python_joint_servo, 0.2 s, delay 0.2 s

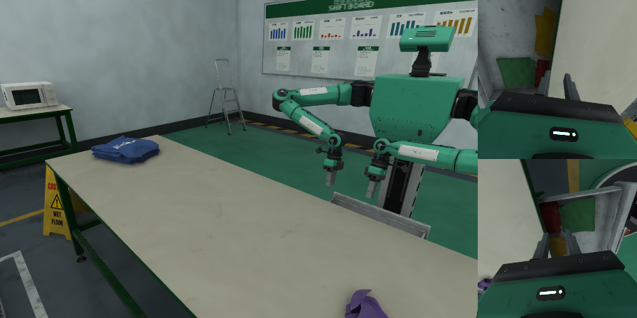R joints 84 50 -118 132 54 -65 1, 411 -192 865, 16 6 -98, -99 1 -16, 33. L joints 73 20 -100 119 49 -88 13, 452 2 893, 33 -1 -94, 94 0 33, 27. Torso joints 687. Base. Camera 1565 293 1459, -68 -64 -37, -69 73 0
right.servo_j([1.474, 0.876, -2.056, 2.297, 0.951, -1.141, 0.018])
right.gripper.move(0.033)
left.servo_j([1.281, 0.349, -1.744, 2.081, 0.862, -1.541, 0.220])
left.gripper.move(0.027)
torso.move(0.687)
base.move(0.000, 0.000, 0.000)

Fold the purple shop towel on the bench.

right.servo_j([1.532, 0.860, -2.044, 2.267, 1.079, -1.146, -0.032])
left.servo_j([1.319, 0.475, -1.766, 2.023, 0.761, -1.423, 0.100])
